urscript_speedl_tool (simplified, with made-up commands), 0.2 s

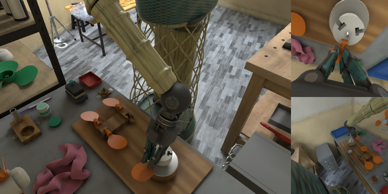R 9 637 360, -30 91 -29, 71 0 -71, 13. Base. Camera 775, -1 70 71, 100 1 0

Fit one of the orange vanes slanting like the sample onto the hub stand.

speedl(in_tool([0.018, -0.002, 0.038, 0.00, 0.00, 0.00]), a=5)
rq_move(236)
set_base([0.000, 0.000, 0.00])
